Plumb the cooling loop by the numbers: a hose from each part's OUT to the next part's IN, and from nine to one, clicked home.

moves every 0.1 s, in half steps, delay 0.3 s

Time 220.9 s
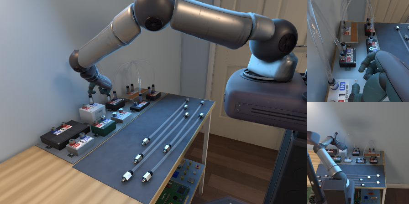C524 R436579451461587530576511564016t517525607i517569607m507544574r490540566l479539560e503495373

R574516474461524496500
R573516475461524496500
R571514477461524496500
R571514477460524499500
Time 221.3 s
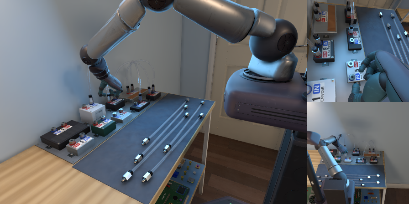C524 R449582446466593514585524547016t517525607i517569607m507544574r490540566l479539560e506484377

R571512477460524499500
R570510475460524499500
R569508474461524496500
R569508474461524496500
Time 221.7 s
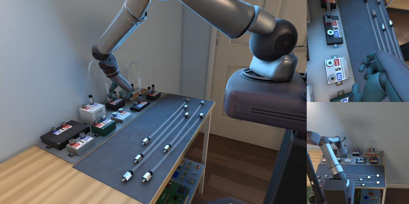C524 R461585441468595497591531529016t517525607i517569607m507544574r490540566l479539560e509477384

R569506474459524497500
R570506475460524499500
R572504474460524499500e517488550
R572504474462524497500
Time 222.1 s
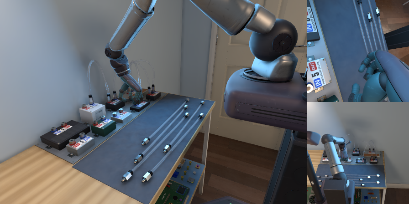C524 R473586436468593480594534508016t517525607i517569607m507544574r490540566l479539560e512472393

R572504471461524496500
R575506471461524496500
R576506470459524497500
R577508469460524499500
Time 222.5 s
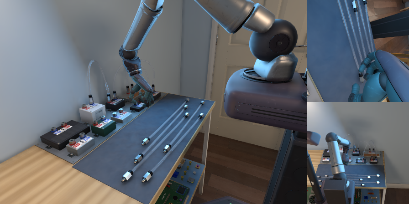C524 R484587430465587464594532486016t517525607i517569607m507544574r490540566l479539560e515469402

R579508467460524499500
R583510466462524497500
R585518465462524497500
R580522466465522497500
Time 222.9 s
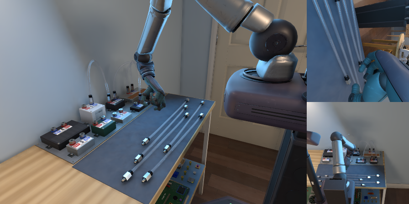C524 R497588424460577450591525466016t517525607i517569607m507544574r490540566l479539560e518468411

R557520476475516499500
hold
hold
R501498499499500499500
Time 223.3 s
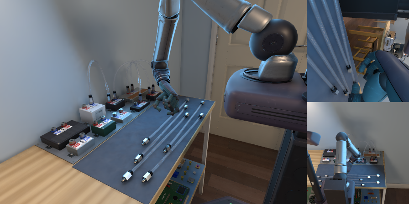C524 R510591418454566441585514449016t517525607i517569607m507544574r490540566l479539560e521471422

hold
hold
B500501500
B500506500
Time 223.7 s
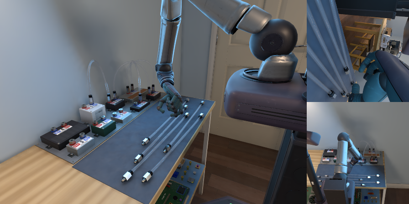C524 R512591417452564439584512447016t517525607i517569607m507544574r490540566l479539560e521473425

B500517500
B500530500
B501542500
B501552500
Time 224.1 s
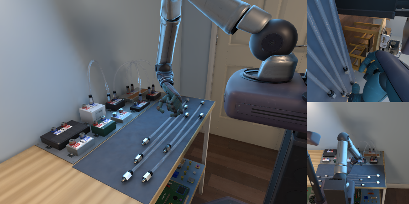C524 R511591416453564439584512447016t517525607i517569607m507544574r490540566l479539560e521473424

B501560499
R501500499 B500565499
B500568499
B500568500
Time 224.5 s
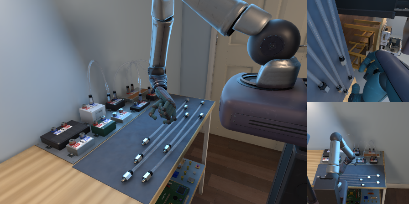C524 R502591400453564439584512447016t517525607i517569607m507544574r490540566l479539560e513473411

B501565500
B501560500
B501553500
B500544500
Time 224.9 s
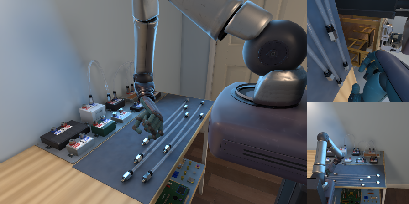C524 R488591376453564440584512447016t517525607i517569607m507544574r490540566l479539560e499473387

B500533500
B500521499
B500509499
hold
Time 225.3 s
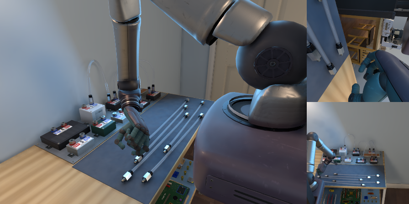C524 R478591357453564440584512447016t517525607i517569607m507544574r490540566l479539560e488473367

hold
hold
hold
hold
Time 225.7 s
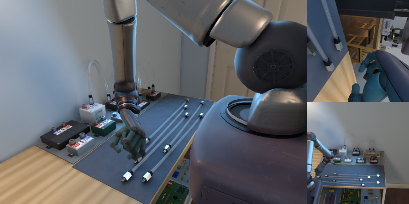C524 R476591355452564440584512447016t517525607i517569607m507544574r490540566l479539560e485473363

hold
hold
R503522497496498487500
R503546494491498476500
